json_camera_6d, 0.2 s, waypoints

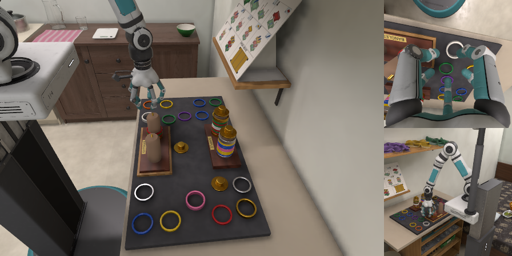R -176 -106 880, -3 74 67, 61 -52 60, 66, tips 0 -41 146, 39 -12 147, 24 33 147, -24 33 146, -39 -12 147. Base. Camera 1464, 3 -74 -67
{"arm": {"position": [-0.176, -0.106, 0.880], "rotation": [-0.792, -0.423, 0.441, 0.610, -0.518, 0.600], "gripper": 0.066, "thumb": [0.000, -0.041, 0.146], "index": [0.039, -0.012, 0.147], "middle": [0.024, 0.033, 0.147], "ring": [-0.024, 0.033, 0.146], "little": [-0.039, -0.012, 0.147]}, "base": [0.000, 0.000, 0.000]}

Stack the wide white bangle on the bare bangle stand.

{"arm": {"position": [-0.183, -0.089, 0.917], "rotation": [-0.797, -0.419, 0.435, 0.603, -0.523, 0.602], "gripper": 0.064, "thumb": [0.000, -0.039, 0.146], "index": [0.039, -0.013, 0.146], "middle": [0.023, 0.033, 0.147], "ring": [-0.024, 0.032, 0.146], "little": [-0.039, -0.012, 0.147]}, "base": [0.000, 0.000, 0.000]}
